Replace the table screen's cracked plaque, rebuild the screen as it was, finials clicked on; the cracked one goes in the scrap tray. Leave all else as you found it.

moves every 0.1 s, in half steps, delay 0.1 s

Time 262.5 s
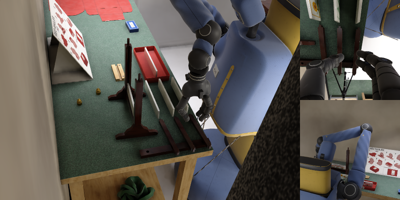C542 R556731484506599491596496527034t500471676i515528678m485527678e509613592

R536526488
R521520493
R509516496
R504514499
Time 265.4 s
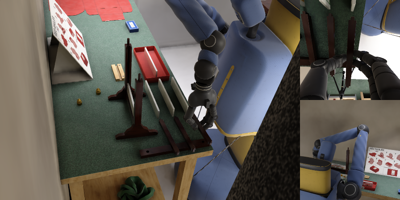C542 R560735479507599490596496528012t500481676i515516677m485515678e508615584

R439416502498502500500e511474557
R437416510498502500500e510476561
R436418515498502500500e512476561
R434420517e513476558
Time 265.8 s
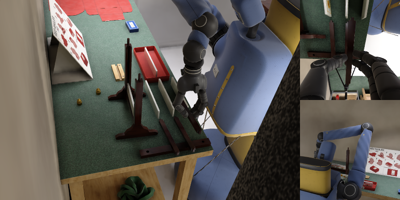C542 R547717479508599488596496527012t500481676i515516677m485515678e511610596

R433422522498502500500e517478556
R434424523498502500500e518478553
R434424525498502500500e521478548
R434424527e523478546
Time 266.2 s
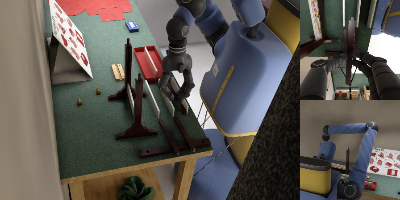C542 R531700484508599486597496526012t500481676i515516677m485515678e514605610

R433426530498502500500e526480541
R433428530e529480538
R431428532498502500500e532478532
R432428534
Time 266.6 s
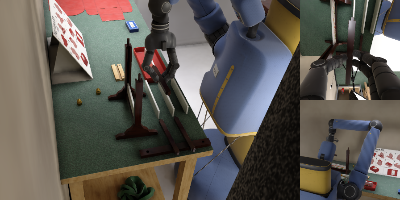C542 R516683491509598484597495525012t500481676i515516677m485515678e520600619

R434430534
R439438530500502502500
R449448526
R458460524
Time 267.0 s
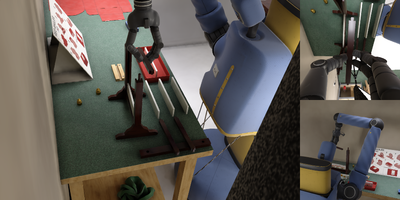C542 R501668498509598482597495524012t500481676i515516677m485515678e527595624

R467472518500500500500
R478484511
R489500507
R498516500
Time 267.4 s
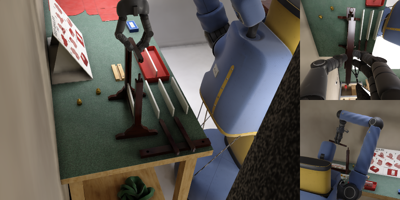C542 R493662503509598482597495524012t500481676i515516677m485515678e531593625

R502528498500500502500
R502526498
R504518499
R504508499
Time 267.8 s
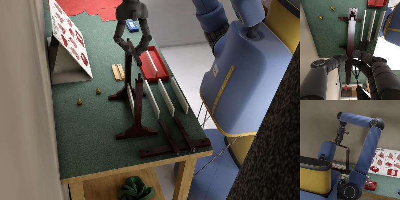C542 R491667503509598482597496524012t500481676i515516677m485515678e528595626

hold
hold
hold
R502502500
R502506500500502500500
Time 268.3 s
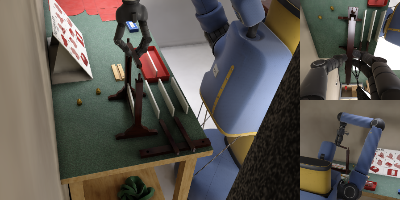C542 R492668503508598482597496524012t500481676i515516677m485515678e527596627

R502508502
R502508502
R502508500
R504508499
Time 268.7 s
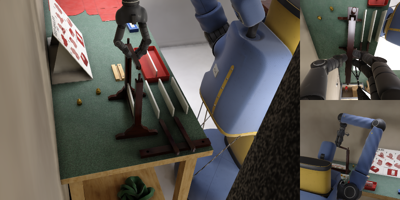C542 R491671504508598482597496523012t500481676i515516677m485515678e525597628

R504508499
R502508498
R502508498
R503510497
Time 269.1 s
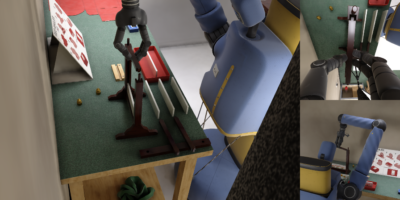C542 R491673504508598482597496523012t500481676i515516677m485515678e524598628

R504508499e495504505
R502508500e497502507
R502506500
R502508498
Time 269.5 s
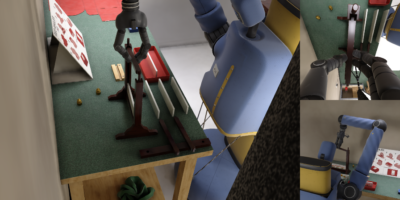C542 R491676504508598482597496523012t500481676i515516677m485515678e523598629

R503508497
R504508499
R502508500
R502508500
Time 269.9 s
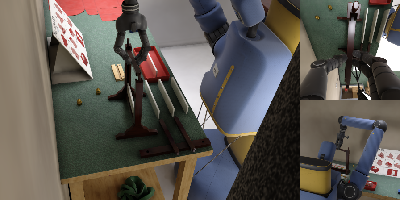C542 R491678504509598482597496523012t500481676i515516677m485515678e522599629

R502508498
R502508498
R504508499
R504508499
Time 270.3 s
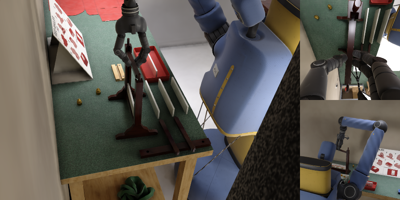C542 R491680504508598482597496523012t500481676i515516677m485515678e520600630

hold
hold
hold
R502506498502500502500
R502514498507500503500
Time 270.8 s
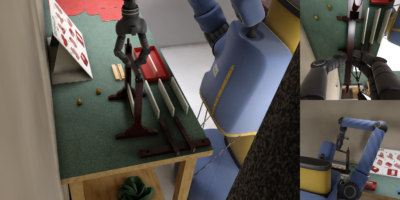C542 R492681504509598482597496523012t500481676i515516677m485515678e519601630

R503516495513500505500
R505516493518500506500
R505518493519500504500
R503518495517500504500
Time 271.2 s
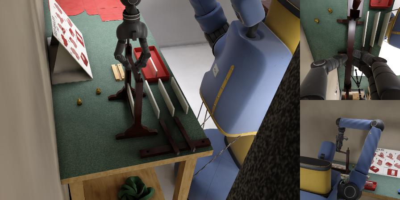C542 R492685504506599491597496523011t500481676i515516678m485515678e523598622

R503524495513500503500
R503536495507500503500
R502556498
R500572500e459528501
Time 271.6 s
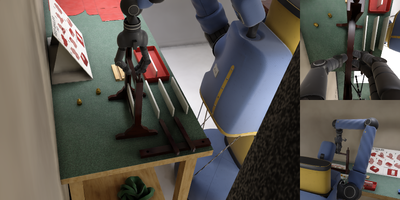C542 R492691503504600500597496522012t500481676i515516678m485515678e525597613

R502578500
R503578497
R502570498
R502560500
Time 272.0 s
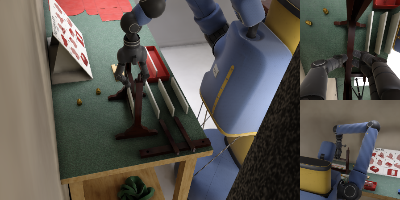C542 R492708503504600500597496522012t500482676i515516678m485515678e516604613

R502546500
R502536500
R502522498e490508494
R502512498
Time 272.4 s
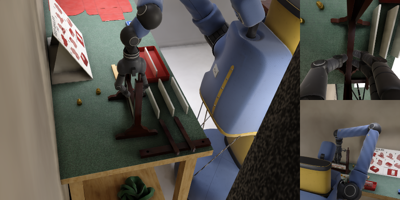C542 R492720503504600500597496522012t500482676i515516678m485516678e509609613

R502504500
hold
hold
R502498498
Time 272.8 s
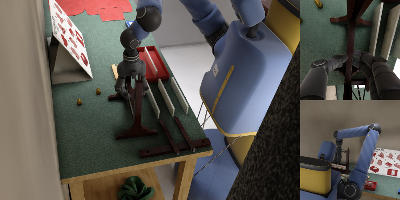C542 R491722503504600500597496522012t500482676i515516678m485516678e509609613

Rt500518492i500485494m500485494
R502500498t500506498i500495498m500495498
Rt500499500i500501500m500501500
Rt500498500i500502500m500502500
R502498500t500497500i500503500m500503500
R504488499t500496500i500504500m500503500
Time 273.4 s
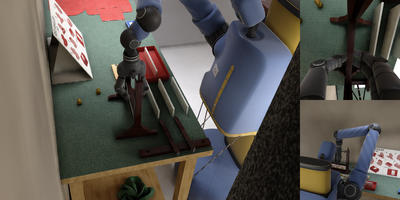C542 R491722503504600500597496522016t500479676i515518678m485518678e509609612

R504476499t500491500i500510500m500510500
R508460500t500494500i500508500m500508500
R515450501502500500500
R532454507t500499501
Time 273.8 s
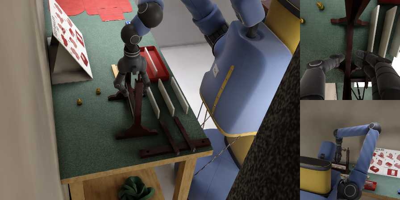C542 R492716504504600500597496522032t500472676i515527678m485526678e511607613

R553466515
R573480524500498500500e516486533
R592494532e511492539
R599508539502498498500e499500541
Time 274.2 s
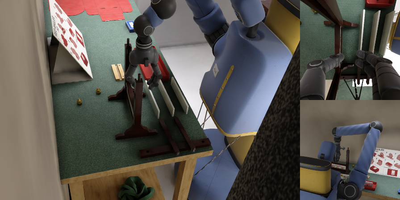C542 R503710507504600500597496523033t500471677i515528678m485527678e516603618

R596518544502496498500e493506541
R591526547502496498500e487512542
R588530552501498496500e485516542
R584536555501498496500e481518541
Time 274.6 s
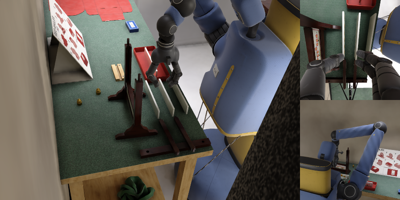C542 R526715518504600501597496525033t500471677i515528678m485527678e516603627

R577542558501496496500e480520537
R564546555
R552544548
R537542535
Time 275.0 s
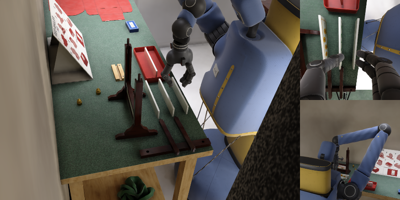C542 R541724530505600501596495527033t500471677i515528678m485527678e513607636

R522538524502498498500
R511530512
R504518501
R502508500e498502498
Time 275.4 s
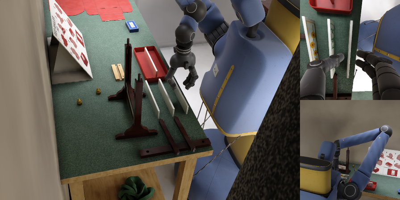C542 R545732535506600501596493527033t500471677i515528678m485527678e508610637

Re502500502
hold
hold
R502498498
hold
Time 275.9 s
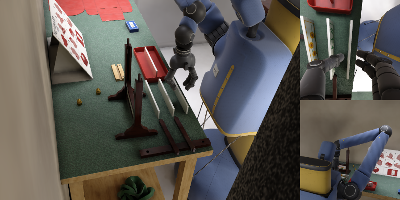C542 R545732535507600502596493527033t500471677i515528678m485527678e508610636

R504500499t500505500i500496500m500496500
R503510497t500506500i500495500m500495500
R501520496t500506500i500495500
R501532496t500506500i500495500m500495500
R502540498t500506500i500495500m500495500
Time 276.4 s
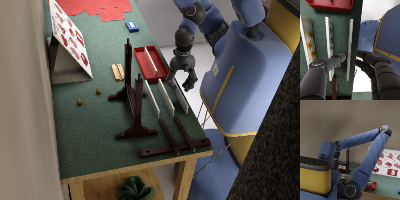C542 R545735534507600502596493527024t500477677i515524678m485523678e507612635

R502534498t500506500i500495500m500495500
R502520500t500506500i500495500m500495500e490508494
R504508499t500506500i500495500m500495500e498502500
R504500499t500506500i500495500m500495500
